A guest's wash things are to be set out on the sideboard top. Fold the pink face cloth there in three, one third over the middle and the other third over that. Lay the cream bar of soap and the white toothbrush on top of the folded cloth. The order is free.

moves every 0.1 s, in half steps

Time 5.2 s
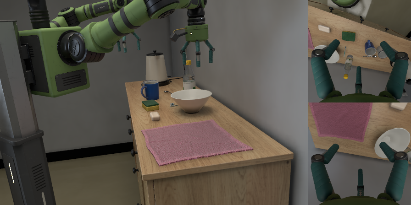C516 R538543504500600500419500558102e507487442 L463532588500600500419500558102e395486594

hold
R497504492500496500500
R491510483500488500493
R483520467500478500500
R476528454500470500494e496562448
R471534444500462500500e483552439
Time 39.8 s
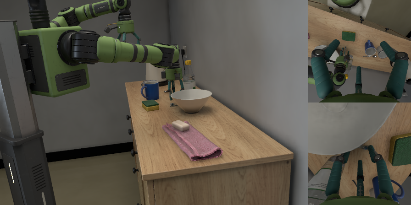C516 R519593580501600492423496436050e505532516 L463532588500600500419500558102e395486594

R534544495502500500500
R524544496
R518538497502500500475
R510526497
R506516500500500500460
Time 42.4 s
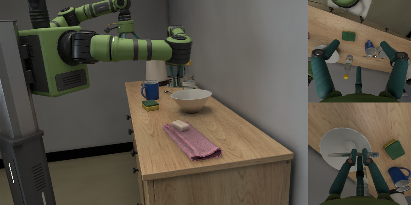C516 R520570548497600493401496484017e519526483 L463532588500600500419500558102e395486594

R508506381498552500500
R508508381500552500500
R508510379500550500500
R508512375500548502500
R509514369500544502500
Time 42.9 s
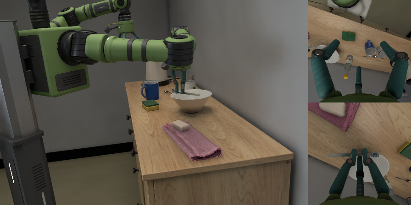C516 R522571522495600495402496521017e518524459 L463532588500600500419500558102e395486594

R509520361498542502500
R510522357498542500500
R510526355498540500500
R510528355500540500500
R510528355500540500500e419444386
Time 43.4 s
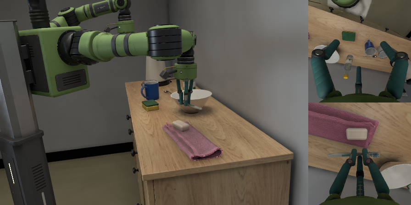C516 R524576494494600496412496548017e508515432 L463532588500600500419500558102e395486594

R512528355500540500500e416444402
R512530357500540500500e415452415
R511538365500538500500
R508548377500532500500
R505560407500522500500
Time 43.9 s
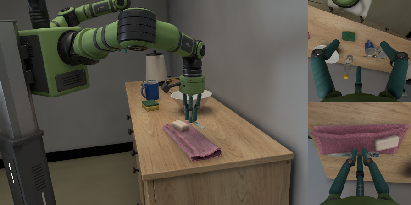C516 R526584468493600499427496568017e492506416 L463531588500600500419500558102e395486594

R503566436
R503562466
R501552482
R501542492
R500534496
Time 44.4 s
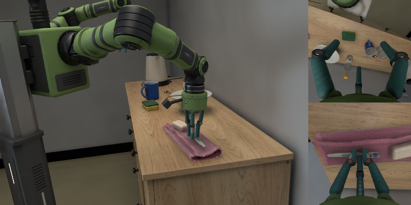C516 R527594461493600498429496571017e491505415 L463532588500600500419500558102e395486594

R500522500
hold
hold
hold
hold
R500500500500500500515
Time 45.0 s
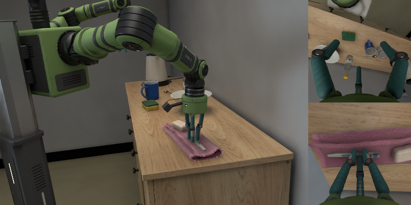C516 R527597461493600498429496571017e492505415 L463531588500600500419500558102e395486594

hold
hold
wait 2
R500498500
R500490500
R502474500500500498500
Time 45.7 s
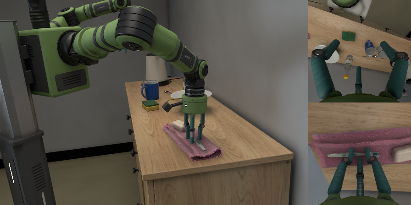C516 R527597461493600498429496571032e492505415 L463532588500600500419500558102e395486594

R504452502
R506432502500500496500
R510412501502500494500e470488480
R512398499502500494500e468486480
R514392497502500494500e468490480
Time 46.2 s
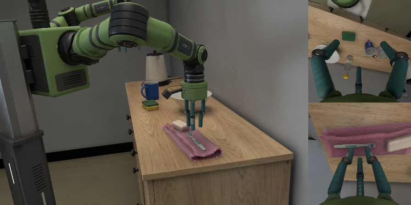C516 R528585461495600499429498571032e487503412 L463531588500600500419500558102e395486594

R514396497502500494500
R514410497502500494500
R514424497
R510446497
R506468498500500498500
